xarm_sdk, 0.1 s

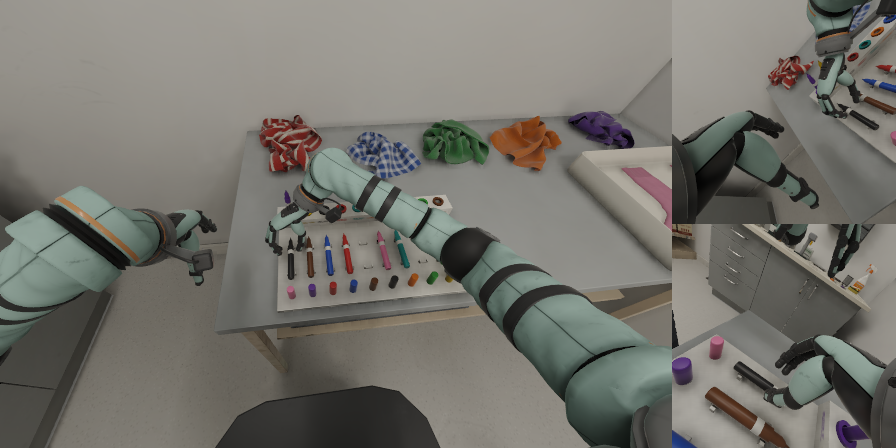R 471 47 55, -26 0 -97, 0 100 0, 30, tips 13 18 105, 20 60 105, 6 61 106. L 399 170 177, 0 0 -100, -100 0 0, 81, tips 13 10 103, 18 -89 104, 3 -90 105. Base. Camera 152 -10 540, 61 -9 -79, -13 -99 2
right.set_servo_cartesian([470.6, 46.7, 54.9, 179.9, -15.0, 179.8])
right.set_gripper_position(313)
right.move_thumb(12.5, 18.2, 104.8)
right.move_index(20.4, 60.3, 105.3)
right.move_middle(5.5, 60.5, 105.7)
left.set_servo_cartesian([399.3, 170.4, 177.0, 179.8, -0.1, -89.9])
left.set_gripper_position(850)
left.move_thumb(12.7, 10.3, 103.3)
left.move_index(17.8, -89.1, 104.2)
left.move_middle(3.4, -89.6, 105.2)
base.move(0.0, 0.0, 0.0)

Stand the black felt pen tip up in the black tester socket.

right.set_servo_cartesian([470.7, 47.0, 52.3, 180.0, -15.1, 179.8])
right.set_gripper_position(285)
right.move_thumb(12.5, 21.6, 104.8)
right.move_index(20.4, 57.9, 105.3)
right.move_middle(5.5, 57.5, 105.7)
left.set_servo_cartesian([399.7, 170.5, 176.9, 179.8, 0.0, -89.9])
base.move(0.2, 0.0, 0.0)
